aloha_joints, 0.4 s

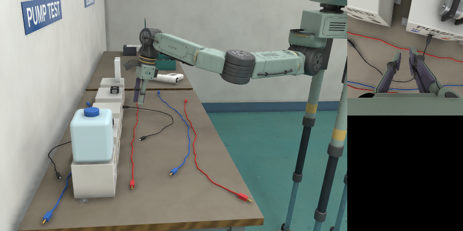R joints -43 91 81 83 98 92 -59, 853 24 88, 19 4 -98, 33 -94 3, 20. Torso joints 568. Base. Camera 701 1271 512, 1 -93 -36, -100 -2 2
[-0.750, 1.595, 1.420, 1.456, 1.718, 1.602, -1.035, 0.17, 0.568, 0.000, 0.000, 0.000]

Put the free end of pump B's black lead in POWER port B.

[-0.917, 1.572, 1.393, 1.531, 1.759, 1.615, -1.227, 0.17, 0.570, 0.000, 0.000, 0.000]
